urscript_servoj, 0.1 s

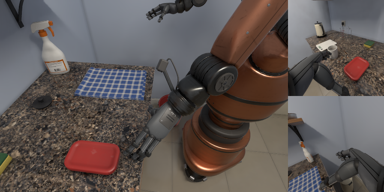R joints -41 33 -31 138 21 -50 62, 508 -81 258, 68 55 -48, 62 -79 -2, 81, tips 13 -10 103, 18 89 104, 3 90 105, -11 90 102. L joints 19 28 -26 109 163 17 -114, 497 503 180, 60 -23 -77, -28 -96 8, 81, tips 13 31 89, 18 -110 90, 3 -111 91, -11 -111 88. Torso joints 253. Camera 452 728 521, 9 -71 -70, -99 -12 -1
servoj([-0.7207, 0.5686, -0.5437, 2.4121, 0.3613, -0.8791, 1.0908]) # right
rq_move(0) # right
set_thumb([0.013, -0.010, 0.103]) # right
set_index([0.018, 0.089, 0.104]) # right
set_middle([0.003, 0.090, 0.105]) # right
set_ring([-0.011, 0.090, 0.102]) # right
servoj([0.3299, 0.4964, -0.4489, 1.9017, 2.8384, 0.2972, -1.9948]) # left
rq_move(0) # left
set_thumb([0.013, 0.031, 0.089]) # left
set_index([0.018, -0.110, 0.090]) # left
set_middle([0.003, -0.111, 0.091]) # left
set_ring([-0.011, -0.111, 0.088]) # left
set_torso([0.253])

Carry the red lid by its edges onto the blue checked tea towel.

servoj([-0.7191, 0.5714, -0.5423, 2.4127, 0.3593, -0.8822, 1.0936]) # right
servoj([0.0870, 0.7292, -0.7181, 1.6968, 2.8730, 0.1612, -1.7826]) # left
set_torso([0.254])
